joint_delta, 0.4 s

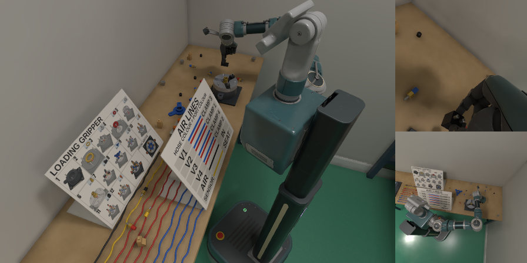R joints 111 57 -117 94 68 -84 100, 582 -356 143, -3 8 -100, 48 -88 -9, 7, tips 15 31 124, 16 62 125, 7 44 65, -10 41 57, -21 40 52. Torso joints 657. Base. Camera -187 590 884, 49 -48 -73, -70 -72 0

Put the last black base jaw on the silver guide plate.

R488466523587573453625493t501511497i502489497m500501498r500501499l500501499 B500500500
